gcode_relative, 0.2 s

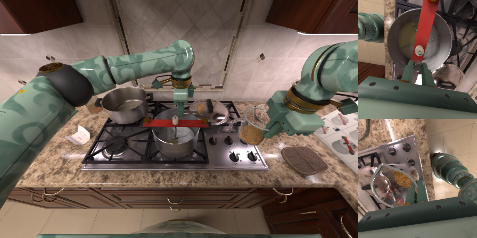R 342 -275 303, 10 0 -99, -99 -1 -10, 4. L 491 -8 264, 0 -1 -100, 100 -3 0, 21. Base. Head 0 45. Camera 113 0 593, 71 0 -71, 0 -100 0

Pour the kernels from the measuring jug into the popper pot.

T1 G91 G1 X0.0 Y0.0 Z0.0 A0.0 B0.0 C0.0 S0.0
T2 G91 G1 X-0.2 Y7.5 Z-0.9 A0.0 B0.0 C0.0 S0.0
